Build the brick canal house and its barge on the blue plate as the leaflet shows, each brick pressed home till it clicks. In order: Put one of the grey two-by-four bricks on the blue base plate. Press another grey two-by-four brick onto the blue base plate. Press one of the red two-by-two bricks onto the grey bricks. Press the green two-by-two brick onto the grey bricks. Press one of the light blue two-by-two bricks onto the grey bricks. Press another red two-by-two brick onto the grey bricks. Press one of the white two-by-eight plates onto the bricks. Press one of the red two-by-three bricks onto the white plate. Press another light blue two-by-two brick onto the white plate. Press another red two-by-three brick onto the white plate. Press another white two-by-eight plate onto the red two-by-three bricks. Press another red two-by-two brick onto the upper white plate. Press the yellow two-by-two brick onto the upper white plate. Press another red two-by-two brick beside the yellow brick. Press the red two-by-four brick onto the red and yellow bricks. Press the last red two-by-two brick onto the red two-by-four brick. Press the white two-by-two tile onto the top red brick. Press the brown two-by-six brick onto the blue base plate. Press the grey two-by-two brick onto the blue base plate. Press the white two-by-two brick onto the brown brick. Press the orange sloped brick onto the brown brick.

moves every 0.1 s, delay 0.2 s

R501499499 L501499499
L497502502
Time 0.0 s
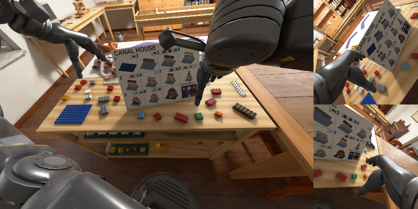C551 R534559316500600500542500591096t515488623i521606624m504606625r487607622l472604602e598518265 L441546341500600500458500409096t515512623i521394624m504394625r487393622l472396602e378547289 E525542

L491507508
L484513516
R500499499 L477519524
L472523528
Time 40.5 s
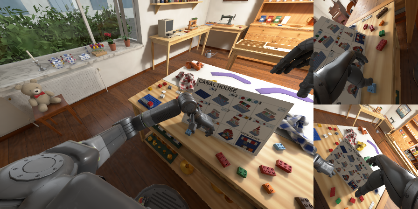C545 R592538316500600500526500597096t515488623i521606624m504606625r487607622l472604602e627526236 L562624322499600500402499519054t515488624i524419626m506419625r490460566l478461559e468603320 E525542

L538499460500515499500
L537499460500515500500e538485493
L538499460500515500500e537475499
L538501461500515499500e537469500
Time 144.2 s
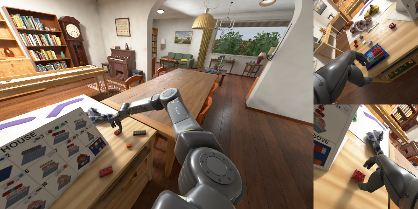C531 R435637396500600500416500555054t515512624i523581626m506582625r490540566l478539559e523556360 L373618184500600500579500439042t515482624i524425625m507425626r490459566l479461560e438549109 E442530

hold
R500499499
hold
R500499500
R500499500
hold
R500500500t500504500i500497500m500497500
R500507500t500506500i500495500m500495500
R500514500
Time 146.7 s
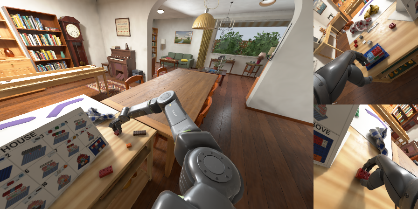C531 R435645395500600500416500555025t514525624i525564626m506566625r490540562l479540556e521559360 L373618184500600500579500439042t515482624i524425625m507425626r490459566l479461560e438549109 E442530

R499462478499498500500r500500497l500500498
R497462466499497500500
R497467459500497500500r500501498l500501498
R496470455500496500500
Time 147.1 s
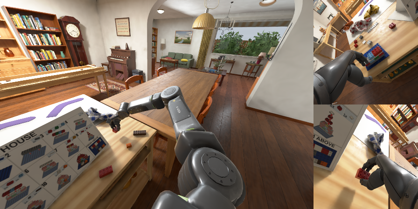C531 R435631389500600500415500553025t514525624i526564626m507566625r490540559l479540553e527551360 L373617184500600500579500439042t515482624i524425625m507425626r490459566l479461560e438549109 E442530

R496472454500496500500
R496473453500496500500t506537485i495479492r499501499l500501499
R496473452499496499500
R496473453499496499500e495487498
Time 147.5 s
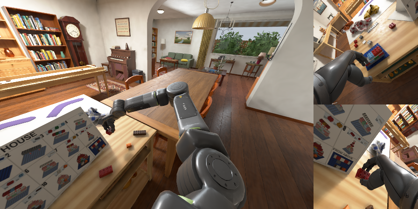C531 R433617367499600501412499548025t514525624i525564626m507566625r490541557l478541552e530547360 L373617184500600500579500439042t515482624i524425625m507425626r490459566l479461560e438549109 E442530

R496473454499496500500t506537485m499483493r500502499e492484497
R496473454500496500500
R496473453500496500500
R496474456499496500500
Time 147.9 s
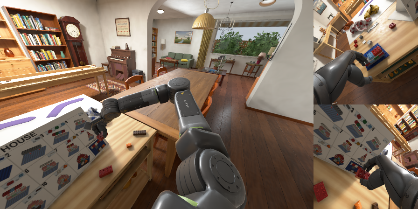C531 R431607350499600500410499543025t516525624i524565626m506565625r490542556l478542551e528540359 L373617184500600500579500439042t515482624i524425625m507425626r490459566l479461560e438549109 E442530

R496477460499497500500
R497482469500497500500
R498488479
R499493490
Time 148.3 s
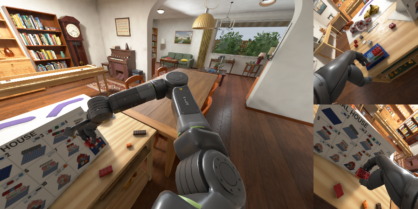C531 R430596332499600500408499539025t516525625i524565626m506565625r490543556l478542551e522535358 L373617184500600500579500439042t515482624i524425625m507425626r490459566l479461560e438549109 E442530

R500498498499500499500
R501500501
hold
hold
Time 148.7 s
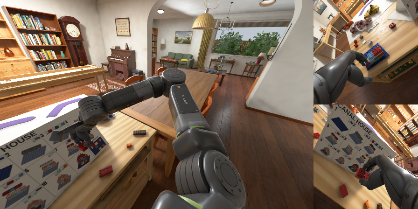C531 R429594327500600500407500538025t516525625i524565626m506565625r490543556l478542551e521534357 L373617184500600500579500439042t515482624i524425625m507425626r490459566l479461560e438549109 E442530

hold
hold
R500500502
Rt503537485
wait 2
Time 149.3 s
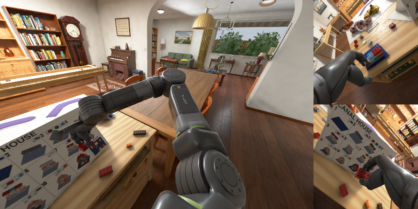C531 R429594328500600500407500538025t516525624i524564626m506565625r490543556l478542551e521534357 L373617184500600500579500439042t515482624i524425625m507425626r490459566l479461560e438549109 E442530

B500502500
B501508500
B503516500
B504524499
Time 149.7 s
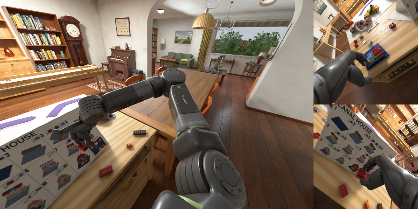C531 R429594328500600499407500538025t515525624i524564626m506565625r490543556l478542551e520534356 L373617184500600500579500439042t515482624i524425625m507425626r490459566l479461560e437549108 E442530

B505532499
B506539499
B508545499
B509550499
